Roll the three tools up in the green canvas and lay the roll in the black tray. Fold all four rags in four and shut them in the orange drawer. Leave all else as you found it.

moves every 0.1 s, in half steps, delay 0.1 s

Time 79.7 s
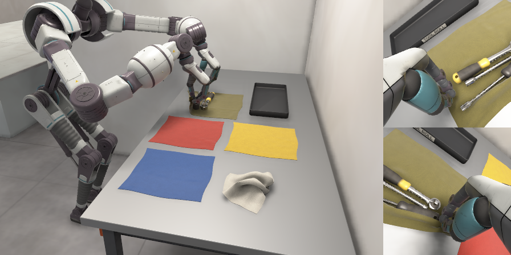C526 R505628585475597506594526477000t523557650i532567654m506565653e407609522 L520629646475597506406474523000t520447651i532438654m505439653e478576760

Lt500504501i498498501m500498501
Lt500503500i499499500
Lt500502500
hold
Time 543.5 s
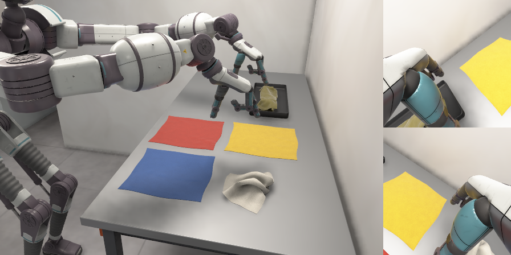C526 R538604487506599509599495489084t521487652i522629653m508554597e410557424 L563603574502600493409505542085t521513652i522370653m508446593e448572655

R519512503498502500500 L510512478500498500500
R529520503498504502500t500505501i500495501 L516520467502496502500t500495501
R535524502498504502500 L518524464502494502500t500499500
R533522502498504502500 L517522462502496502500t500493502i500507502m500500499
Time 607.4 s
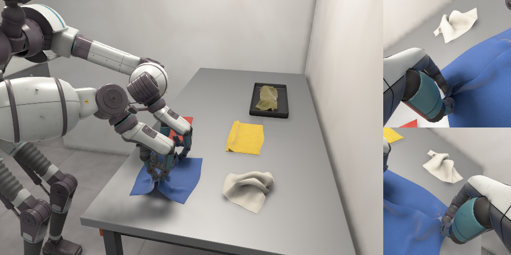C526 R479629435500600500598500478000t523548652i526568654m509556578e353561384 L489641484499600500402499522000t523453649i525430650m509447588e453603604

L504502499i500504500m500500496
L504504499t500497500i500503500m500500496
L504504499t500499501i500502501m500500496
L504504499t500499501i500500501m500500497
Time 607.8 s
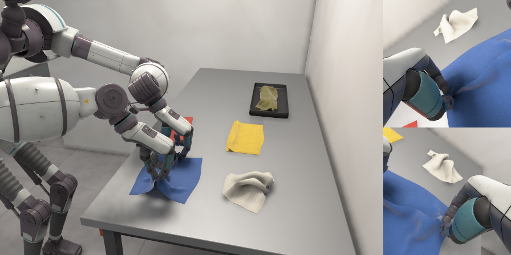C526 R478629435500600500598500478000t523548652i526568654m509556578e353561384 L490641484498600500402498522000t523452650i525431651m509446583e453603604

L504506499t500498500i500501500m500499498
L504506499t500498500i500500501m500498498
L504506499i500501501
L506506499t500492498i501507498m500499500
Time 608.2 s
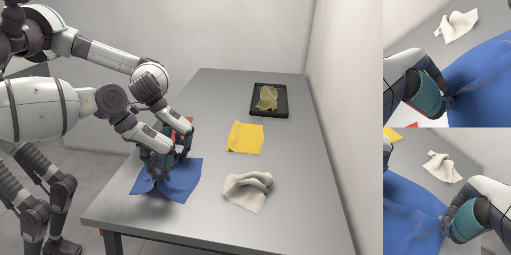C526 R478629435500600500598500478000t523548652i526568654m509556578e353561384 L490641484498600500402498522000t522453651i525431652m509445580e453603603

L506508499t501486496i502511496
L508508499t501483494i502514494e502494500
L508508499t501482494m500500499
L508508499i503515494
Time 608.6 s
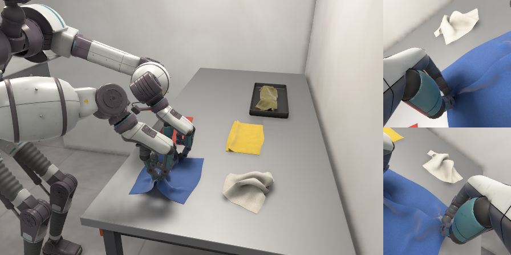C526 R478629435500600500598500478000t523548652i526568654m509556578e353561384 L491641484498600500402498522000t522453651i525432652m509444580e453602603

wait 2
Li502516494
hold
Lt501482494
Lt502481493
Li503517493
L500506500
R502500500 L500500502
L498492502
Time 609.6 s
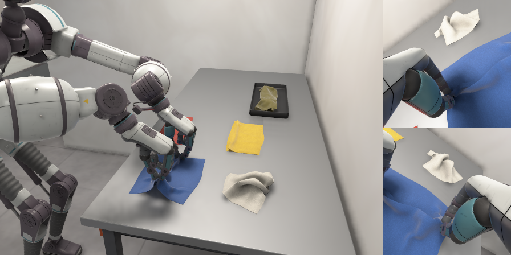C526 R478629435500600500598500478000t523548652i526568654m509556578e353561384 L492641484498600500402498522000t522452652i525432653m509444578e453602603

R500498502 L498486502
R500496502 L496480503500500498500
R500494500 L496478503
R500494500 L498478502
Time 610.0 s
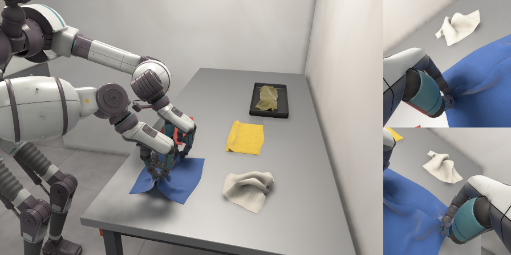C526 R479629436500600500598500478000t523548652i526568654m509556578e353561384 L492638484499600500402499522000t522452652i525432653m509444578e454601604

R500494500 L500480502
R500494500 L499480504
R500494500 L499480504
R500492500 L498478502500500498500
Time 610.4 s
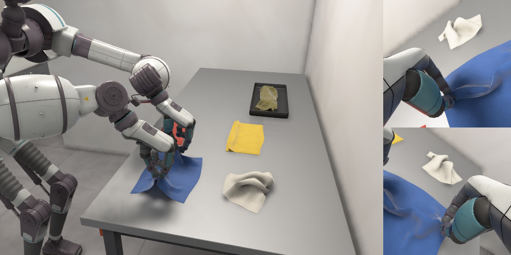C526 R479627436500600500598500478000t523548652i526568654m509556578e353561384 L492634485499600500402499522000t522452652i525432653m509444578e454599604

R500492502 L498478500
R500492500 L496478503e506484501
R500490500 L498478502
R500488500 L498478502
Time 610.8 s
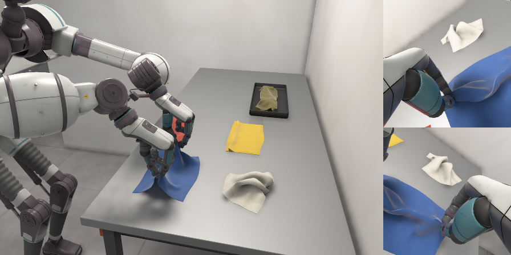C526 R479626436500600500598500478000t523548652i526568654m509556578e353560384 L491629485500600500402500522000t522452652i525432653m509444578e455597604

R500486502e500488500 L498478502
R500486500 L498476502
R500484500 L498474502
R500486500 L498476502
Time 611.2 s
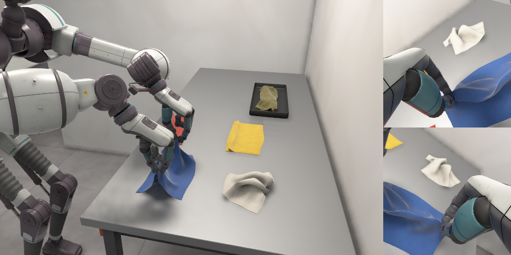C526 R479623436500600500598500478000t523548652i526568654m509556578e353558384 L491624486500600500402500522000t522452652i525432653m509444578e456595604

R500482500 L498476502
R500480502 L498476502
R500478502 L498476502
R500476500 L498476502
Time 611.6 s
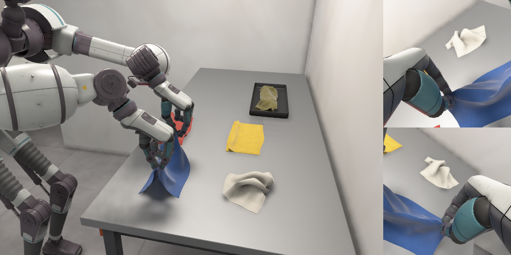C526 R479619436500600500598500478000t523548652i526568654m509556578e352558384 L491619486500600500402500522000t522452652i525432653m509444578e456593604

R500476500 L500474502
R500474500 L500474502e506482499
R500474500 L498474502e506480501
R500474500 L498474502
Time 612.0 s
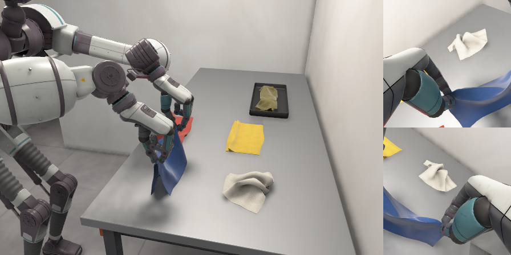C526 R479614436500600500598500478000t523548652i526568654m509556578e352556383 L490614487500600500402500522000t522452652i525432653m509444578e457590604

R500472502e502482502 L498472502
R502470502 L498472502
R502468500 L499472504
R500470500 L500476502
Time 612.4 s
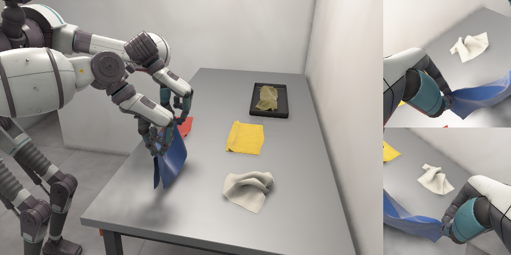C526 R479608436500600500598500478000t523548652i526568654m509556578e352553384 L490608487500600500402500522000t522452652i525432653m509444578e458587604

R500482500 L500484500
R500494500
hold
hold
